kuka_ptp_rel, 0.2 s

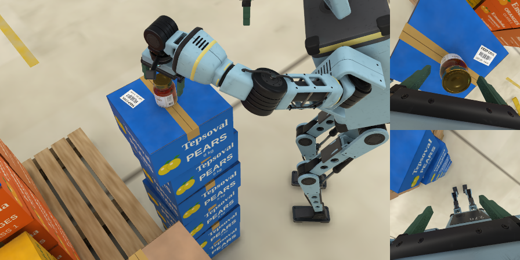R joints 149 3 -76 77 124 -111 85, 364 39 1304, 0 0 -100, 0 -100 0, 110. L joints -37 147 78 60 -71 98 -87, 608 289 1221, 14 -7 -99, 90 -41 16, 110. Torso joints 445. Camera 326 1118 2097, 15 -59 -79, -99 -12 -9

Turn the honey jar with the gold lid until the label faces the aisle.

R: PTP_REL {A1 0.11, A2 -0.07, A3 0.03, A4 -0.16, A5 0.00, A6 -0.08, A7 -0.05}
L: PTP_REL {A1 -3.53, A2 0.08, A3 2.91, A4 0.13, A5 -2.85, A6 1.10, A7 0.98}
L: GRIP(90.0)
